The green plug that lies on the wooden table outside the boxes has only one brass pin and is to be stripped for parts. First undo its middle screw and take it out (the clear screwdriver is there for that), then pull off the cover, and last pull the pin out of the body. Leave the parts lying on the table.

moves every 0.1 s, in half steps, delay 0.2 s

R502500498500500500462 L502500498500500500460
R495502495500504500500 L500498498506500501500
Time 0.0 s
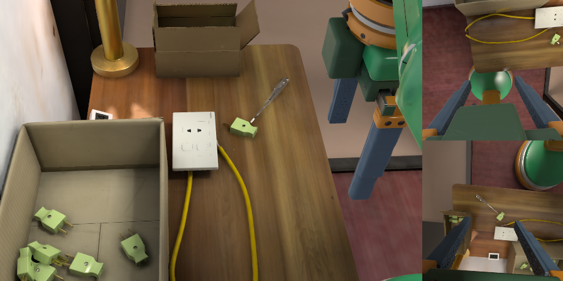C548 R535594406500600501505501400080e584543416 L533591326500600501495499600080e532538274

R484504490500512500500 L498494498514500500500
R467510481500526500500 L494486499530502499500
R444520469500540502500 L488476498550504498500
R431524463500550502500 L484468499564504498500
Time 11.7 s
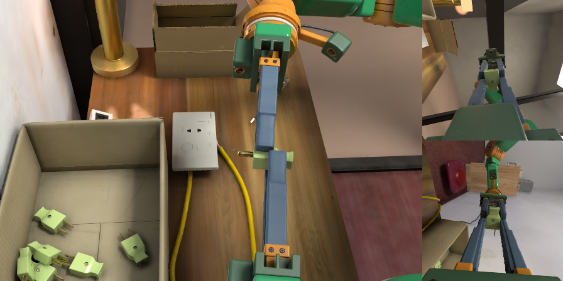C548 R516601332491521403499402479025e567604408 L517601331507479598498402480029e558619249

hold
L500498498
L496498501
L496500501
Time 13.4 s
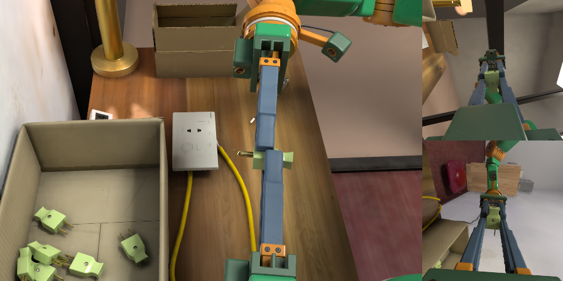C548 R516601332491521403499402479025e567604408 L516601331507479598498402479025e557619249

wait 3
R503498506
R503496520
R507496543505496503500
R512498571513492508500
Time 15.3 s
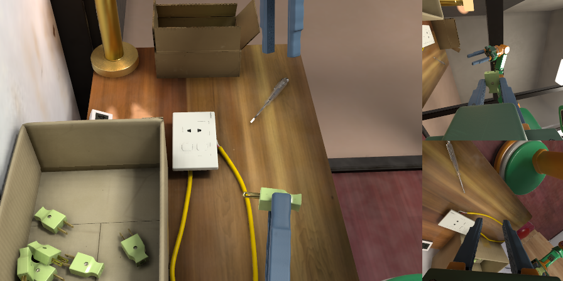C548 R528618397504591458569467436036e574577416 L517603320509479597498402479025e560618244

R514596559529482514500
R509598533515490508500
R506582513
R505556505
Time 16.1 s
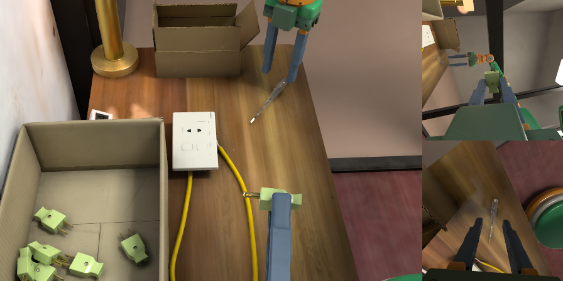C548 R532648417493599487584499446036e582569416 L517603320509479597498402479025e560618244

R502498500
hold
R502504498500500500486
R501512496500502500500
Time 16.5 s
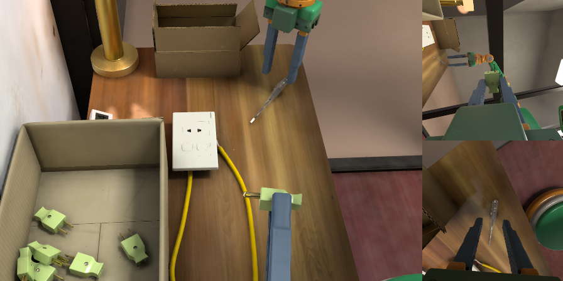C548 R532649417493599488584500446036e582569416 L517603320509479597498402479025e560618244

R501522494500506500500
R501534494500506500500
R501534496500504502500
R501526496
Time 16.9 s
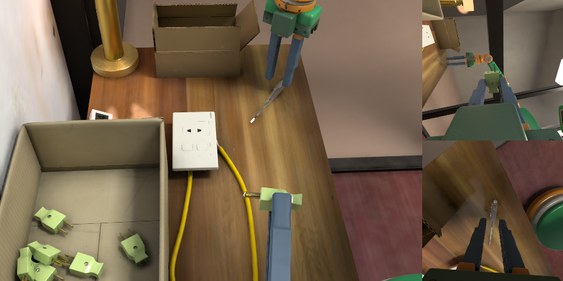C548 R532651416493599488583500445022e581570416 L517603320509479597498402479025e560618244

R502514498
R500506498
hold
hold
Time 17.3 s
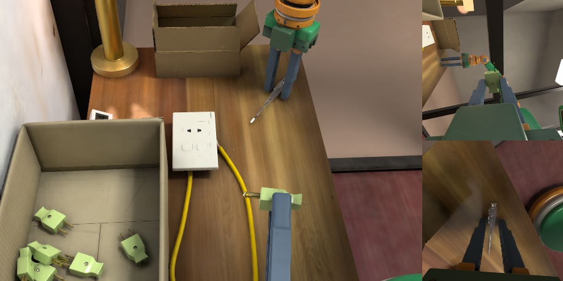C548 R531657415492599488582500443022e580573417 L517603320509479597498402479025e560618244

hold
R502498500500500500478
hold
hold
hold
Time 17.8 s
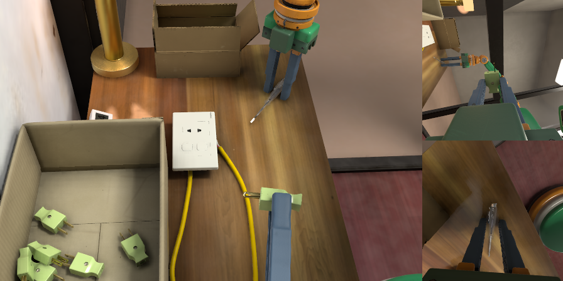C548 R531657415492599488582500443016e580573417 L517603320509479597498402479025e560618244

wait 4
R502492498 L500498500501498504500
R500480498 L494496501500494512500
R500456500 L487494504498484527500
R500430500 L477490508497474543500
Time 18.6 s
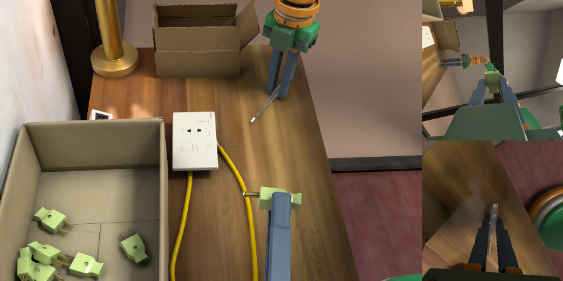C548 R531656415492599489582500443012e580572417 L517603320508479597501402479025e560618244

R497408494500498500500 L469484511497464559500
R492396489500496502500 L461480512497458571500e513510506
R478396475503488508500 L460478513496454576500e512514510
R462406455507476515500 L459476511496454578500e513520520
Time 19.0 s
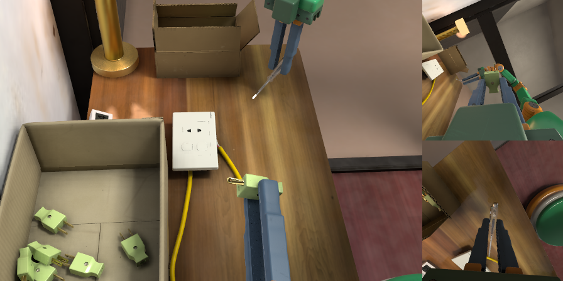C548 R531640415492599489583501444012e583566416 L511600322494482598539409486025e561619245

R447416438509466521500 L461476510495456580500
R439428427510462525500 L469480507491458581500
R439438427510462525500 L479486505486464577500
R449450435510466523500 L488492502484474565500
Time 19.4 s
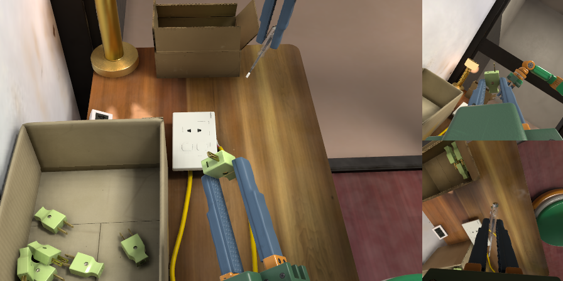C548 R521619404480598495592517465012e582566415 L502595325472476593587452514025e564624251

R455456445507472521500 L494494501483480557500
R450452441507470521500 L496496501481478560500
R440440429512464524500e397530462 L496494501479474570500
R437434421514460526500e417488463 L494494499476472579500
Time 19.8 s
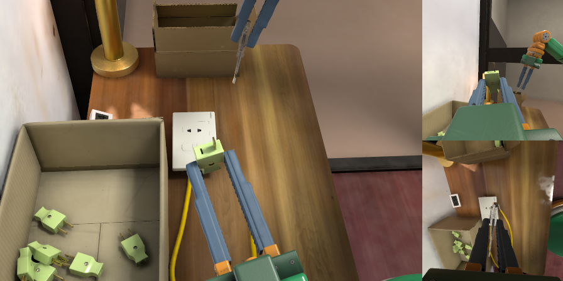C548 R512610393468595496594532485012e571580416 L500594326467474591594493532025e565626255

R436430417515456528500e431468465 L494494499475472583500
R436432417515456530500e444460467 L494494501476472579500
R436432417515458530500e456458467 L496494501479474568500
R438432417513458530500e464454467 L498494500483480555500
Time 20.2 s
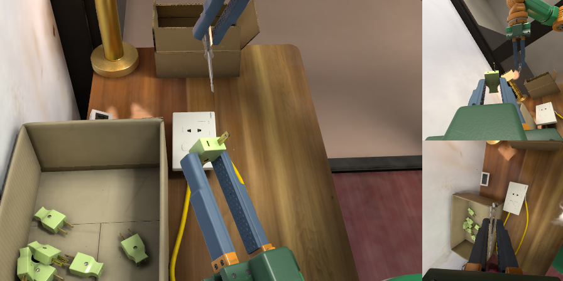C548 R497595376451587495585549520012e549579406 L498593326464470588569555547025e566628261

R444438416511460529500e468458465 L500498500488488536500
R463456419510468523500 L500498500493494519500
R490484427504482513500
R508504440501490506500 L502498498500500502500
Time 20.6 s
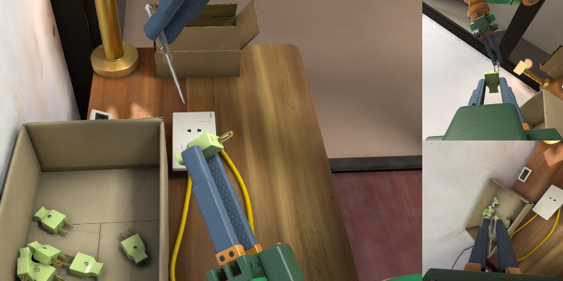C548 R486583361440579488568558544012e543572400 L497592326463468587545576547025e567629264

R513510457
R512508474
hold
hold
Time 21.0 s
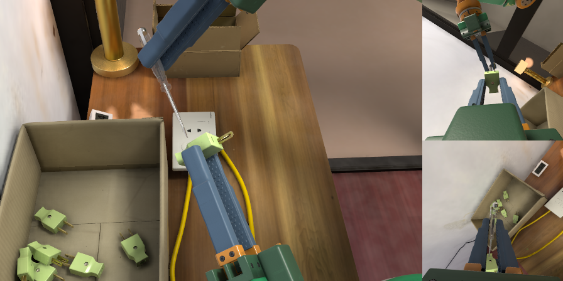C548 R487584350437576486562560550012e539571394 L497592326463468587543577547025e566629264

hold
R505504493
R510508488
R510508488
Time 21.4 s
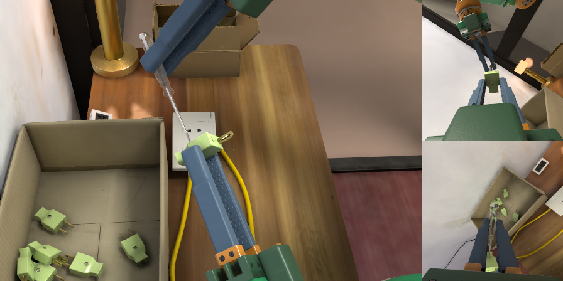C548 R487584349437577486562560549012e538571394 L497592326463468587544577547025e566629264

R508508489
hold
hold
hold
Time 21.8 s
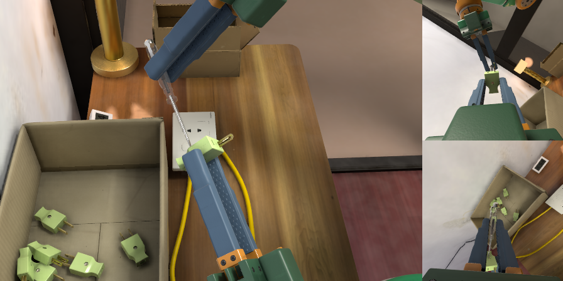C548 R488585348436576487563561549012e538571394 L497593325463468587544577547025e567629263

R508496501
R511490504e510488511
R509490503e510486511
R506496499e507490507
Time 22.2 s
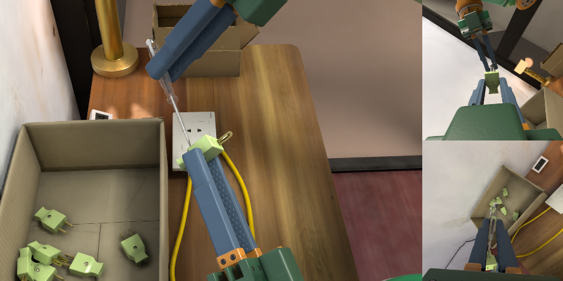C548 R489585348437576486562561549012e539570395 L497592326464468587544577547025e567629264

hold
L500500500
hold
hold
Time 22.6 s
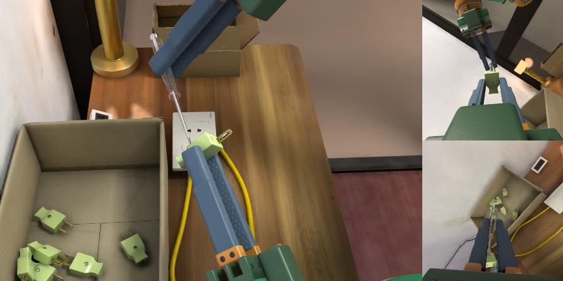C548 R489584348437576486563561549012e540569395 L497592326463468587544577547025e566629264

R498500502
R495500507 L500498500499498506500
R495498507 L502500500489488530500
R499498504 L502500500477478556500
R500498502 L502498500472476567500
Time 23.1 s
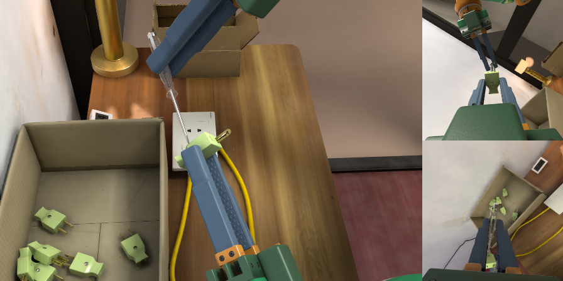C548 R488584349438577485563560550012e540569396 L497592326463467587539580546025e566629264

R502498502500500502500 L502498500474478565500
L502500498485486543500
R502500500 L502500500495494517500
L502498500498498502500
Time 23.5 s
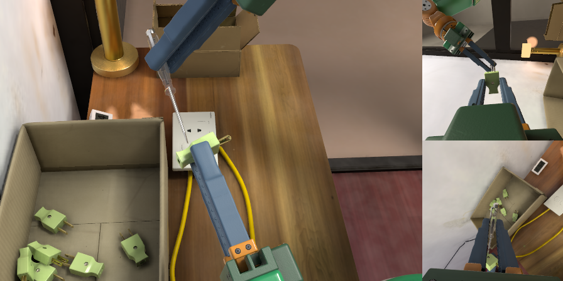C548 R488584350437576486562561550012e540569396 L497592326463468587492594532025e567629266

hold
L502500498
R502500498
R503500493
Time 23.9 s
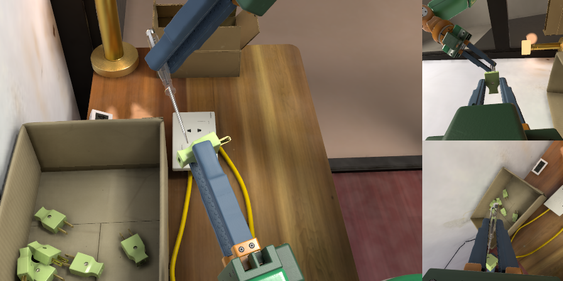C548 R488584350437576486562561550012e540569396 L497592326463468587489595530025e567629267

R506502489 L502500500503502493500
R506502489 L502500500517516457500
L502500500533530418500
L502498500541536400500e495494479
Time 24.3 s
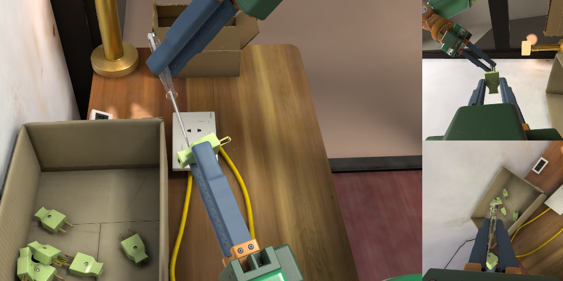C548 R489584349437576486562561549012e540569396 L497592326463468587495594533025e567629267

L502498500544538394500
L502500500544538394500
L502500500544538394500
L502500500542538394500
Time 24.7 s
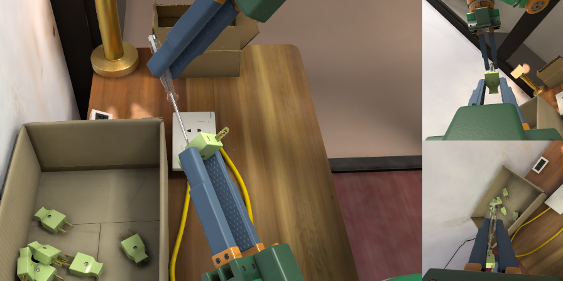C548 R489585348437576486562561550012e540569395 L497592326463468587566557549025e566628263

R504498499 L502500500539536403500e492490475
L502500500527524439500
L502500500510508476500
R502500498
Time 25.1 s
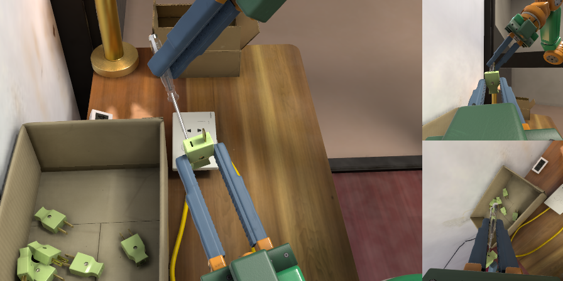C548 R489584348437576486562561550012e540569396 L497592326464468587593481532025e565627258

hold
hold
R498498502
R497498505
R500500502
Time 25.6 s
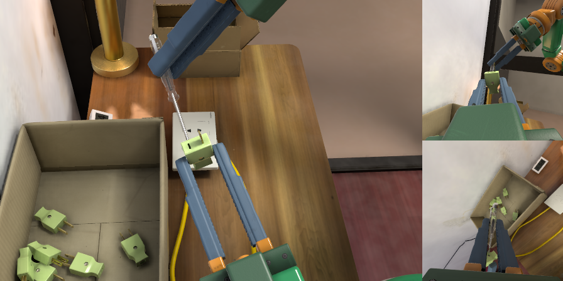C548 R489585348437576486562561550012e540569396 L497592326463468587592479532025e566627257

R504500497 L502498500503504493500
R503500495 L502498500517516457500
R503500495 L502500500533530418500
L502500500543536400500
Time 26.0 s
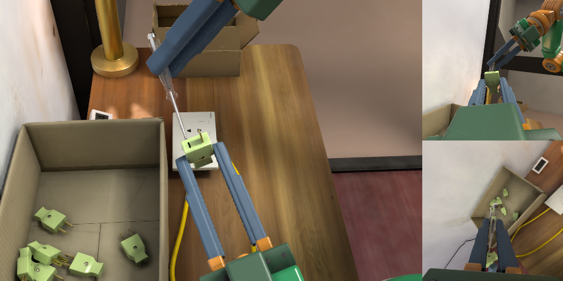C548 R489584349437576486562561549012e540569396 L497592326463468587592477530025e565627257

L502500500544538396500e490486473
L502500502544540394500
L502500502544540394500
L502500502544540394500
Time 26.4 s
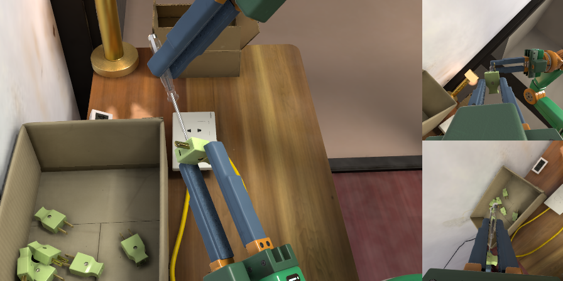C548 R489585349437576486562560550012e540569395 L497592326463467587559419495025e564625253

L502498502544540394500
L500500502542538394500
R502498498 L502498502539536403500e495492493
L502498502527524439500
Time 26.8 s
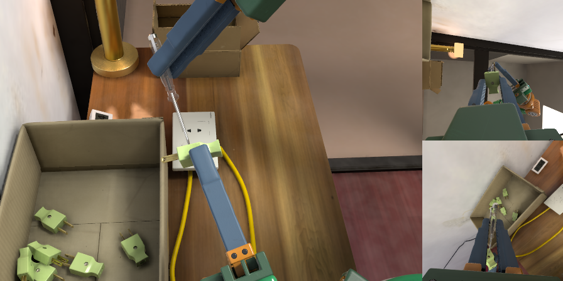C548 R489585349437576486562560550012e540569395 L497592326463467587470415456025e562620246

L502498502511508478500
hold
hold
R502498502
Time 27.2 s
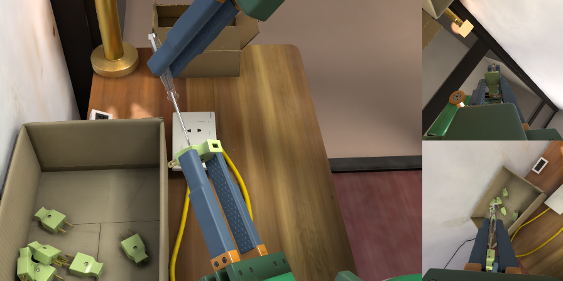C548 R489584349437576486562561550012e540569395 L497592326463467587436441451025e562620246

R501496504
R502496502
R504500497 L500500500503502493500
R503500495 L502500500517516457500e498502502
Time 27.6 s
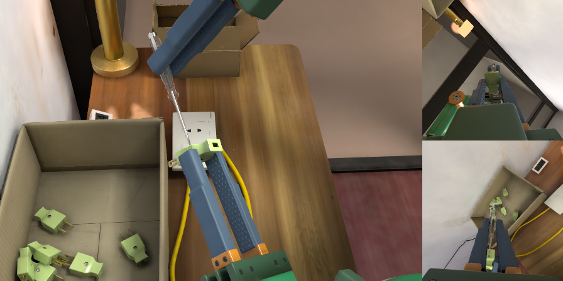C548 R489584349437576486562561550012e540569396 L497592326463467587436441451025e562620247

L502500500533530418500e501504504
R502500498 L502498500541536400500e498500502
L502498500539536403500e498498500
R500500502 L502500500527522439500
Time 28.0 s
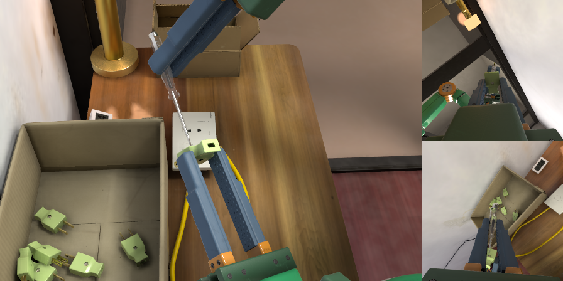C548 R489584349437576486562561550012e540569395 L497592326463467587413480455025e562621247

R497496507 L500498500508506485500
R497496509 L500498500484486539500
R499496506 L502500500467470582500
L502500500460462602500
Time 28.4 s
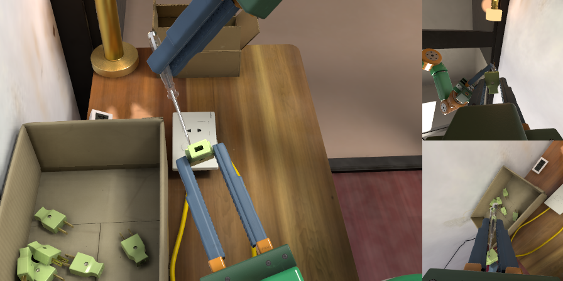C548 R489584349437576485562561550012e540569396 L497592326463467587407517467025e562621247

L502498500456462606500
R502500500 L502498500456462606500
L502500500456462606500
L500500500458462606500
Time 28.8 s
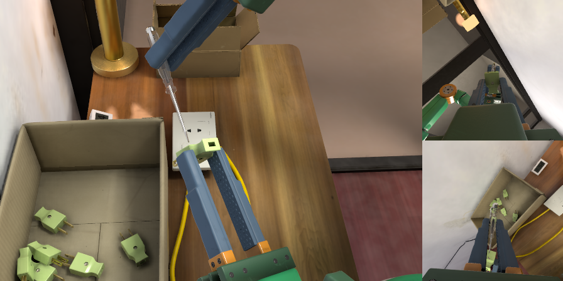C548 R488583350437576486562561550012e540569396 L497592326463467587430448451025e564624252

L500500500458462606500
L502500500456462606500
R500502500 L502500500456462606500
L502498498456462606500
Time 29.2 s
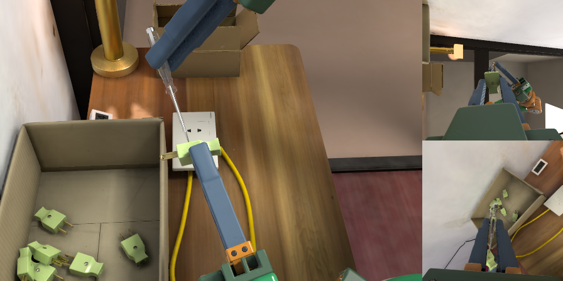C548 R488584350437576486562561550012e540569396 L497592326464467587504406466025e565627258

L500498498456460606500
R502500498 L502498500458462606500
L502500500458462606500
L502500500456462606500
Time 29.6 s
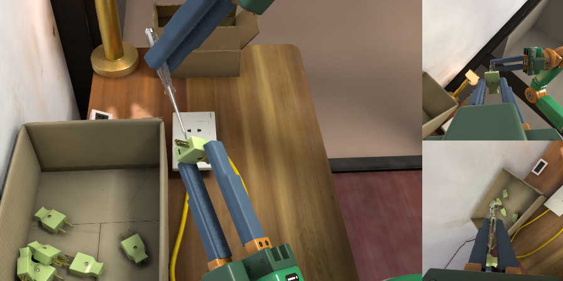C548 R488584350437576486562561550012e540569396 L497592326464468587580442512025e566629264

L500498498456460606500
L502498500456462606500
L502500500458462606500
L502500500458462606500
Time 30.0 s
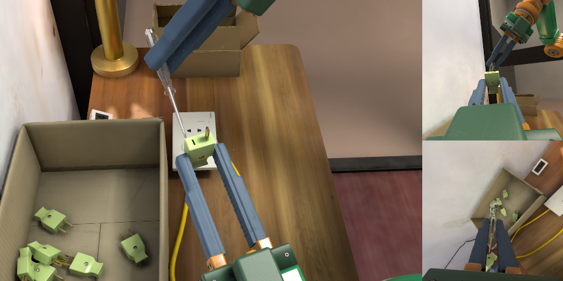C548 R488584350437576486562561550012e540569396 L497592326463468587590511542025e567629267

L500500498456460606500
L502498498456462606500
L502498500459466600500
L502498500476478563500
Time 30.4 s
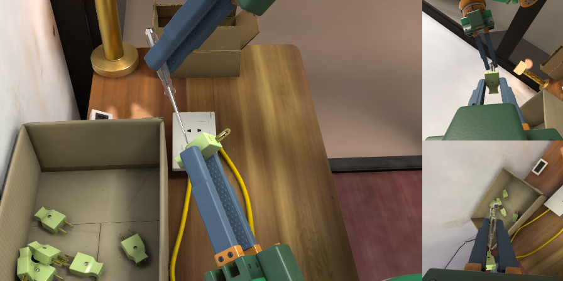C548 R488584350437576486562561550012e540569396 L497592326463468587538580546025e567629270

L502500500492492524500
L502500498
hold
hold
